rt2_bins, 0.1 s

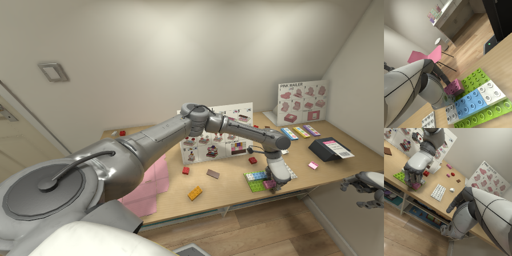R 575 -372 144, 0 0 -100, 79 61 0, 22, tips 14 24 134, 16 77 136, 7 47 80, -10 43 71. L 567 -151 32, 12 -15 -98, 75 67 -1, 13, tips 15 -30 133, 19 -71 135, 7 -48 68, -11 -46 60. Base. Head 29 41. Camera 129 38 638, 66 36 -66, 48 -88 0

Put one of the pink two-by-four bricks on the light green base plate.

0 128 128 128 128 128 128 199 128 128 128 128 128 128 128 128 128 128 128 128 128 129 128 128 128 128 255 128 128 128 128 128 128 128 128 128 128 128 128 128 128 128 128 128
